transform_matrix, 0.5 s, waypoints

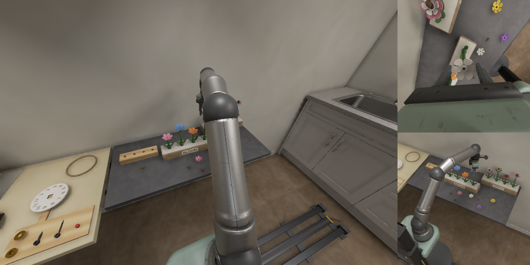R 630 -157 248, 0 0 -100, -86 -50 0, 59. Base. Camera 12 120 665, 73 -27 -63, -35 -94 0
matrix: 0.503 -0.865 0.004 0.630 -0.865 -0.503 0.002 -0.157 0.000 -0.005 -1.000 0.248; gripper: 0.059
base: 0.000 0.000 0.000

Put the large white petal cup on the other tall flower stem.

matrix: 0.481 -0.877 -0.002 0.629 -0.877 -0.481 0.002 -0.155 -0.003 0.001 -1.000 0.232; gripper: 0.055
base: 0.000 -0.001 0.000
